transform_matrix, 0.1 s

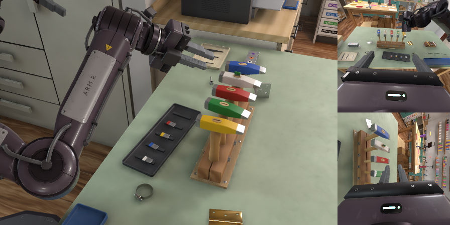R 677 -154 277, 87 -14 -48, 43 -26 86, 22. L 432 139 346, 64 -67 -38, -72 -69 0, 110. Camera 366 -808 716, 24 73 -64, 94 -34 -3
right matrix: 0.250 0.433 0.866 0.677 0.954 -0.262 -0.144 -0.154 0.164 0.862 -0.479 0.277; gripper: 0.022
left matrix: 0.264 -0.724 0.637 0.432 -0.274 -0.689 -0.670 0.139 0.925 0.002 -0.381 0.346; gripper: 0.110

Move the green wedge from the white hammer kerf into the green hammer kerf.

right matrix: 0.416 0.366 0.832 0.689 0.845 -0.495 -0.205 -0.142 0.337 0.788 -0.515 0.273
left matrix: 0.263 -0.725 0.637 0.432 -0.274 -0.689 -0.671 0.140 0.925 0.002 -0.380 0.346
